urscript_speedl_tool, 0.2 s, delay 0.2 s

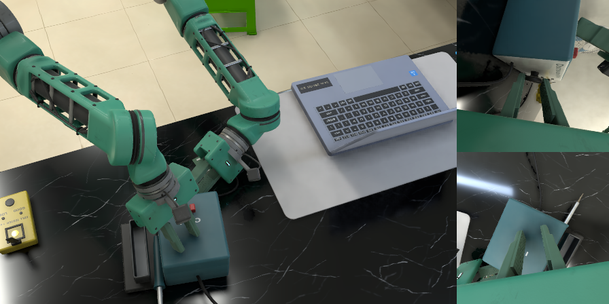R -50 826 386, 33 90 -28, -64 0 -77, 30. L -65 881 500, -63 35 -70, -42 -91 -8, 29. Base. Camera 920, 2 82 58, 100 -3 0

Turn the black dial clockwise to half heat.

speedl(in_tool([0.000, 0.000, 0.000, 0.00, 0.00, 0.00]), a=5) # right
rq_move(182) # right
speedl(in_tool([-0.001, -0.003, 0.002, 0.61, 0.00, 0.42]), a=5) # left
rq_move(203) # left
set_base([0.000, 0.000, 0.00])
